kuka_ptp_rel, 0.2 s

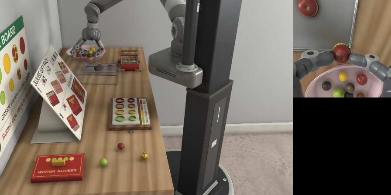R joints 31 59 53 89 -66 60 -29, 697 69 74, 10 11 -99, 65 75 15, 24, tips 0 -26 158, 30 102 173, 0 22 160, -30 106 171. Torso joints 759. Base. Camera -710 1179 738, 57 -67 -47, -75 -66 2

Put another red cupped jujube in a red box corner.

PTP_REL {A1 0.49, A2 -0.03, A3 0.89, A4 0.16, A5 -0.66, A6 0.74, A7 0.09}
GRIP(9.6)
SET_index({index_x 0.0, index_y -2.0, index_z 0.7})
SET_ring({ring_x 0.0, ring_y -2.1, ring_z 0.9})
